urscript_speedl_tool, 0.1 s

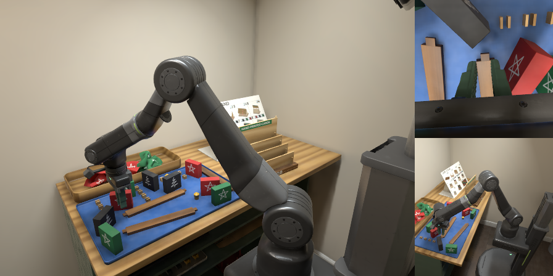R -315 550 797, 0 100 0, -61 0 80, 19. Base. Camera 618, -1 36 93, 100 2 0

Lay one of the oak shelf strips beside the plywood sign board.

speedl(in_tool([-0.001, 0.000, 0.030, 0.00, 0.00, 0.00]), a=5)
rq_move(212)
set_base([0.000, 0.000, 0.00])
